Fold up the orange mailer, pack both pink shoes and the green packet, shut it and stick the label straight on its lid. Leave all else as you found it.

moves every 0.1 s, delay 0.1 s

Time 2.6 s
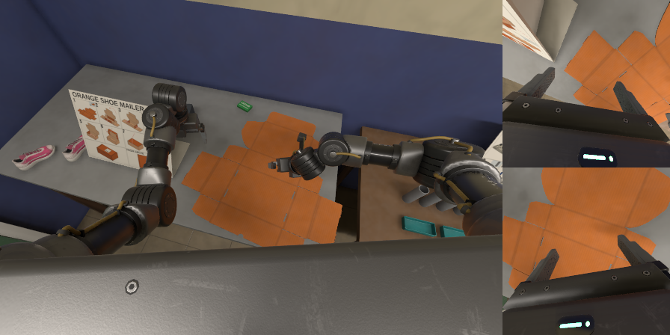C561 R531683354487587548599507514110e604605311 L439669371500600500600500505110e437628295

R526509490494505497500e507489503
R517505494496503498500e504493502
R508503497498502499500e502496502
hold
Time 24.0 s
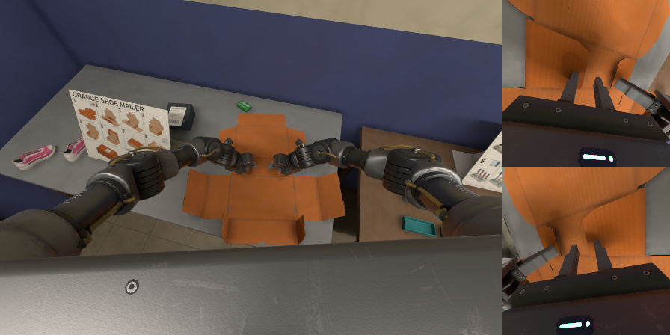C561 R521708365455585527588547498030e590614310 L498708366546585524588453498030e431615309

R508472500500500496515 L492472501500500504516e475487510
R514463500500500494500 L486464500500500506500e470482511
R517463499500500494500 L483463500500500506500e473481511
R511475500500500496500 L488475500
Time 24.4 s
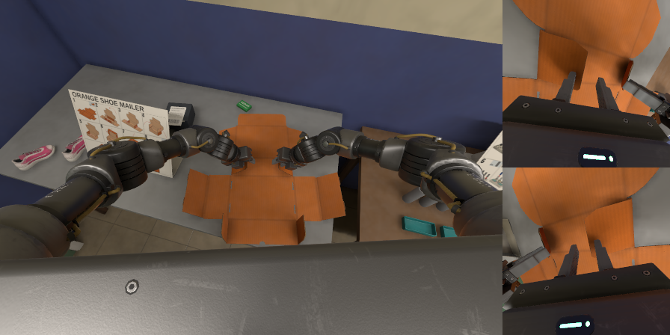C561 R526694365462588527591540498044e599605313 L493694366539588525592460498046e419608314

R504492500 L497492500500500501500
hold
hold
L500500500
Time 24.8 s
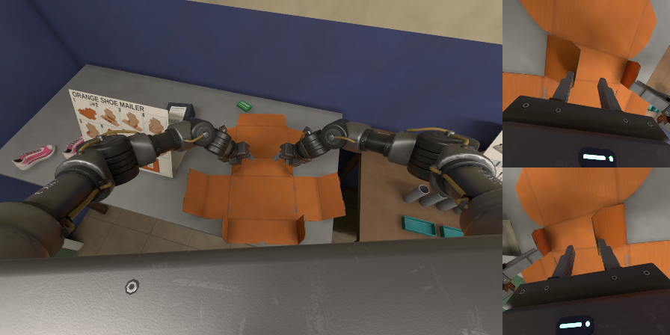C561 R528692365463589527592539498045e600604314 L492692366539589525592461498045e418607314

hold
hold
hold
R499489500502493500500 L500488499501507503500
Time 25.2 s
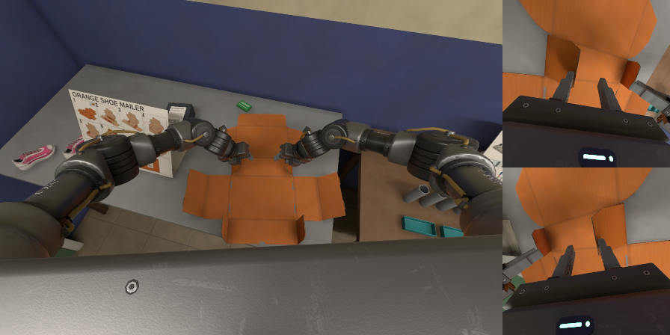C561 R528692365463589527592539498045e600604314 L492692366539589525592461498045e418607314

R498479499505487500500 L499477496503514505500
R494480494507485500500 L497477488504517506500
R489487487507484500500 L494484478503517506540
R485495484507484500500 L492491473503517506540
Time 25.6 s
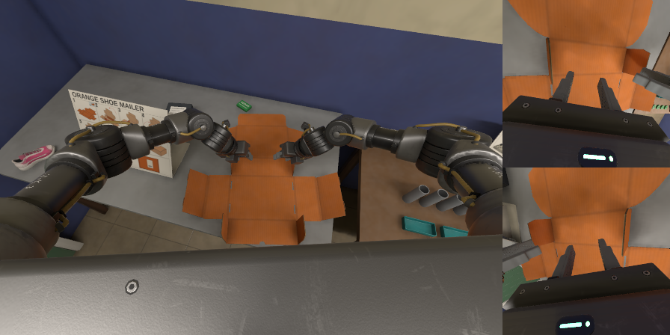C561 R525685363458587526591538518045e603600314 L491684362537591521592468478045e415602317

R484503483507484499500 L491497471503517506540e487492501
R484508482506484499500 L491500471503517506540
R484509482506484500540 L492501472503517506540
R484509481506484500540 L493502471503517506530
